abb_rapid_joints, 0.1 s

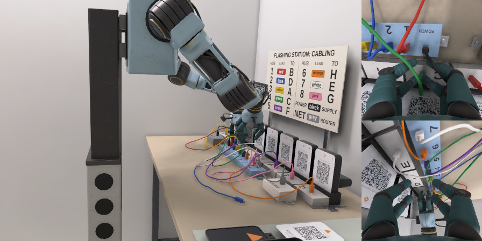R joints 43 2 -64 71 48 -63 -110, 475 133 130, 13 48 -87, -96 26 0, 39, tips 19 -28 131, 19 28 131, -19 27 131, -19 -27 131. L joints 38 42 -53 67 62 -72 -72, 506 314 52, 2 -10 -100, -2 100 -10, 17, tips 19 17 131, 19 -17 131, -19 -11 129, -19 6 128. Torso joints 841. Base. Camera -68 -1040 407, 20 96 -18, 98 -20 3
T_ROB_R: MoveAbsJ [42.6,1.6,-63.5,70.6,48.2,-62.9,-110.4], vmax, fine, tool0;
T_ROB_R: g_MoveTo 39.2;
T_ROB_R: Set_thumb [18.6,-27.7,131.1];
T_ROB_R: Set_index [18.6,27.8,131.4];
T_ROB_R: Set_middle [-18.6,27.4,131.0];
T_ROB_R: Set_ring [-18.6,-27.2,130.9];
T_ROB_L: MoveAbsJ [38.4,41.6,-53.2,67.2,62.2,-71.8,-72.4], vmax, fine, tool0;
T_ROB_L: g_MoveTo 17.4;
T_ROB_L: Set_thumb [19.0,16.7,130.9];
T_ROB_L: Set_index [18.6,-16.9,130.7];
T_ROB_L: Set_middle [-18.6,-11.0,128.8];
T_ROB_L: Set_ring [-18.6,5.9,128.1];
Set_torso [840.6];
Set_base [0.0,0.0,0.0];

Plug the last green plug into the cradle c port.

T_ROB_R: MoveAbsJ [43.1,3.2,-62.9,73.9,48.8,-65.1,-109.6], vmax, fine, tool0;
T_ROB_R: g_MoveTo 39.1;
T_ROB_R: Set_middle [-18.6,28.1,131.0];
T_ROB_R: Set_ring [-18.6,-27.0,131.0];
T_ROB_L: MoveAbsJ [39.1,40.7,-53.4,65.9,62.4,-72.7,-72.9], vmax, fine, tool0;
T_ROB_L: g_MoveTo 39.5;
T_ROB_L: Set_thumb [19.0,31.2,130.9];
T_ROB_L: Set_index [18.6,-30.9,130.8];
T_ROB_L: Set_middle [-18.6,-28.5,129.8];
T_ROB_L: Set_ring [-18.6,26.5,128.6];
Set_base [0.2,-0.1,0.0];
